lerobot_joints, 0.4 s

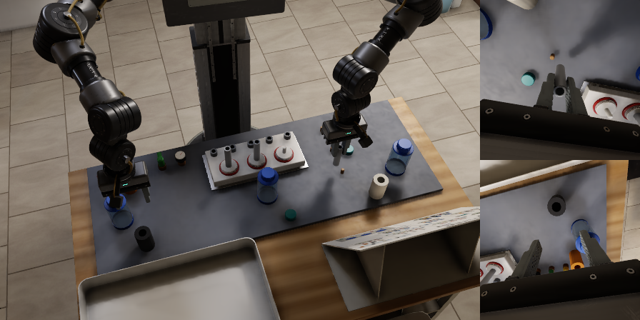R joints 102 24 -124 65 -68 22 -54, 642 -317 189, 0 0 -100, 10 -99 0, 63. L joints 97 30 -121 97 -62 3 -18, 531 255 112, 0 0 -100, 10 -99 0, 18. Torso joints 844. Base. Camera 1305 -131 1200, -59 8 -81, 16 99 -3
{"right_j1.pos": 102.3, "right_j2.pos": 24.2, "right_j3.pos": -124.3, "right_j4.pos": 64.9, "right_j5.pos": -67.9, "right_j6.pos": 22.2, "right_j7.pos": -54.1, "right_grip.pos": 57, "left_j1.pos": 96.9, "left_j2.pos": 29.8, "left_j3.pos": -120.8, "left_j4.pos": 96.9, "left_j5.pos": -62.1, "left_j6.pos": 2.7, "left_j7.pos": -18.0, "left_grip.pos": 16, "t1.pos": 844.0, "forward.pos": 0.0, "left.pos": 0.0, "turn_left.pos": 0.0}

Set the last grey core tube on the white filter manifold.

{"right_j1.pos": 102.5, "right_j2.pos": 24.3, "right_j3.pos": -124.2, "right_j4.pos": 65.1, "right_j5.pos": -68.0, "right_j6.pos": 22.2, "right_j7.pos": -54.0, "right_grip.pos": 57, "left_j1.pos": 100.1, "left_j2.pos": 21.0, "left_j3.pos": -116.5, "left_j4.pos": 106.3, "left_j5.pos": -65.6, "left_j6.pos": 2.9, "left_j7.pos": -0.5, "left_grip.pos": 0, "t1.pos": 843.4, "forward.pos": 0.0, "left.pos": 0.0, "turn_left.pos": 0.0}
